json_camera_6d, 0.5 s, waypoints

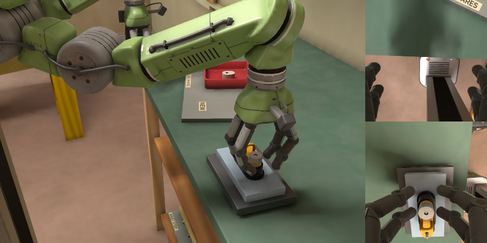R 138 68 685, 4 86 50, -97 16 -20, 30, tips 18 -23 146, 18 23 146, -18 23 146, -18 -23 147. L -128 -199 1142, 3 87 50, 30 47 -83, 126, tips 18 74 147, 18 -74 147, -18 -74 147, -18 74 147. Base. Camera 491, -3 -87 -50
{"right": {"position": [0.138, 0.068, 0.685], "rotation": [0.255, 0.480, -0.839, -0.966, 0.161, -0.201], "gripper": 0.030, "thumb": [0.018, -0.023, 0.146], "index": [0.018, 0.023, 0.146], "middle": [-0.018, 0.023, 0.146], "ring": [-0.018, -0.023, 0.147]}, "left": {"position": [-0.128, -0.199, 1.142], "rotation": [0.954, -0.177, 0.241, 0.297, 0.469, -0.832], "gripper": 0.126, "thumb": [0.018, 0.074, 0.147], "index": [0.018, -0.074, 0.147], "middle": [-0.018, -0.074, 0.147], "ring": [-0.018, 0.074, 0.147]}, "base": [0.000, 0.000, 0.000]}

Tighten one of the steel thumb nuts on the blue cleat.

{"right": {"position": [0.146, 0.067, 0.689], "rotation": [0.653, 0.360, -0.666, -0.756, 0.355, -0.550], "gripper": 0.030, "thumb": [0.018, -0.023, 0.146], "index": [0.018, 0.023, 0.146], "middle": [-0.018, 0.023, 0.146], "ring": [-0.018, -0.023, 0.147]}, "left": {"position": [-0.128, -0.199, 1.143], "rotation": [0.954, -0.176, 0.242, 0.297, 0.470, -0.831], "gripper": 0.126, "thumb": [0.018, 0.074, 0.147], "index": [0.018, -0.074, 0.147], "middle": [-0.018, -0.074, 0.147], "ring": [-0.018, 0.074, 0.147]}, "base": [0.000, 0.000, 0.000]}
